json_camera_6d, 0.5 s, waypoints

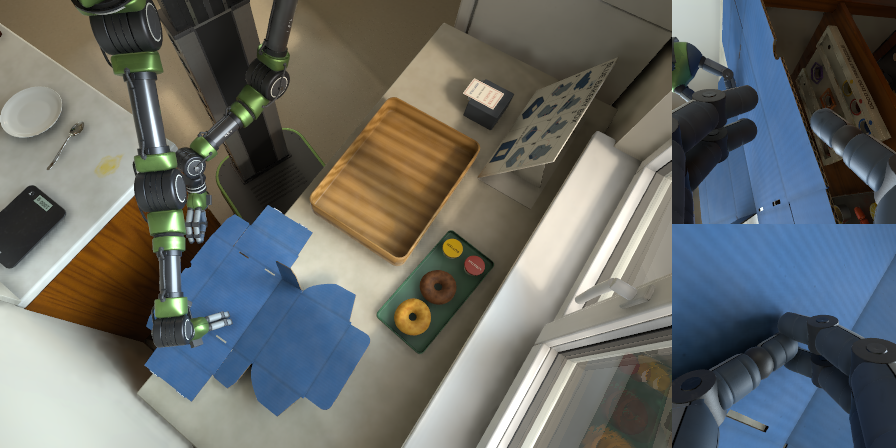R -323 282 1304, 56 -4 83, 73 -44 -52, 0, tips 0 0 142, 12 5 147, -12 5 145. L -429 42 1389, 0 100 1, 4 -1 100, 33, tips 0 26 146, 12 -24 147, -12 -24 147. Base. Camera 2120, -3 -37 -93
{"right": {"position": [-0.323, 0.282, 1.304], "rotation": [-0.387, -0.896, 0.218, 0.732, -0.442, -0.518], "gripper": 0.000, "thumb": [0.000, 0.000, 0.142], "index": [0.012, 0.005, 0.147], "middle": [-0.012, 0.005, 0.145]}, "left": {"position": [-0.429, 0.042, 1.389], "rotation": [-0.999, 0.000, 0.040, 0.040, -0.014, 0.999], "gripper": 0.033, "thumb": [0.000, 0.026, 0.146], "index": [0.012, -0.024, 0.147], "middle": [-0.012, -0.024, 0.147]}, "base": [0.000, 0.000, 0.000]}

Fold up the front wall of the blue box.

{"right": {"position": [-0.321, 0.278, 1.316], "rotation": [-0.391, -0.899, 0.197, 0.737, -0.434, -0.518], "gripper": 0.000, "thumb": [0.000, -0.002, 0.143], "index": [0.012, 0.001, 0.145], "middle": [-0.012, 0.000, 0.145]}, "left": {"position": [-0.395, 0.059, 1.361], "rotation": [-0.999, 0.007, 0.035, 0.035, -0.018, 0.999], "gripper": 0.033, "thumb": [0.000, 0.026, 0.146], "index": [0.012, -0.025, 0.147], "middle": [-0.012, -0.025, 0.147]}, "base": [0.000, 0.000, 0.000]}
